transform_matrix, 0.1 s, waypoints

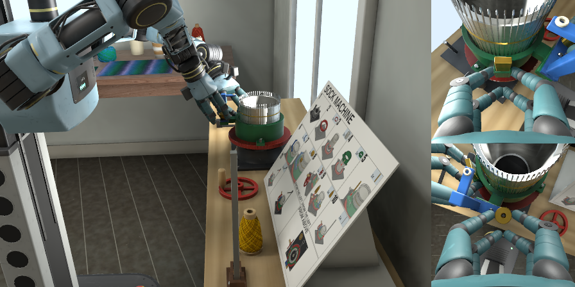R 437 88 896, 39 15 -91, 36 -93 0, 26, tips 19 -21 130, 19 22 131, -19 8 126, -19 -9 126. L 499 189 854, 39 -55 -74, -82 -57 0, 19, tips 19 17 130, 19 -19 130, -19 -4 125, -19 4 125. Base. Camera 447 -1002 1321, -2 91 -42, 100 0 -4
right matrix: 0.849 0.355 0.390 0.437 0.324 -0.935 0.146 0.088 0.417 0.003 -0.909 0.896; gripper: 0.026; thumb: 0.019 -0.021 0.130; index: 0.019 0.022 0.131; middle: -0.019 0.008 0.126; ring: -0.019 -0.009 0.126
left matrix: 0.424 -0.819 0.386 0.499 -0.607 -0.573 -0.550 0.189 0.672 -0.001 -0.740 0.854; gripper: 0.019; thumb: 0.019 0.017 0.130; index: 0.019 -0.019 0.130; middle: -0.019 -0.004 0.125; ring: -0.019 0.004 0.125
base: 0.000 0.000 0.000

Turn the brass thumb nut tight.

right matrix: 0.297 0.945 0.138 0.449 0.857 -0.327 0.397 0.077 0.420 0.000 -0.907 0.896; gripper: 0.028; thumb: 0.019 -0.022 0.130; index: 0.019 0.023 0.130; middle: -0.019 0.019 0.129; ring: -0.019 -0.019 0.129
left matrix: 0.426 -0.817 0.389 0.499 -0.604 -0.577 -0.550 0.189 0.674 0.000 -0.739 0.855; gripper: 0.004; thumb: 0.019 -0.020 0.107; index: 0.019 0.033 0.076; middle: -0.019 0.032 0.089; ring: -0.019 -0.033 0.089
